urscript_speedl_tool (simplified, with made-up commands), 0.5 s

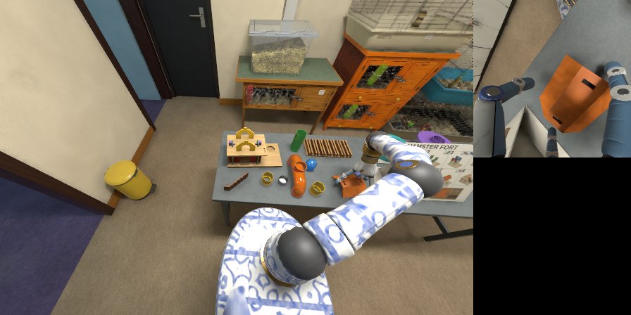R 604 723 338, 5 90 -42, -11 43 90, 133, tips 0 -40 145, 80 46 142, -80 46 142. Base. Camera 785, 0 81 58, 100 0 0

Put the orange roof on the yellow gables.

speedl(in_tool([0.000, 0.001, 0.002, 0.00, 0.00, 0.00]), a=5)
rq_move(35)
set_thumb([0.000, -0.002, 0.000])
set_index([-0.016, -0.010, 0.008])
set_middle([0.021, -0.010, 0.008])
set_base([0.000, 0.000, 0.000])
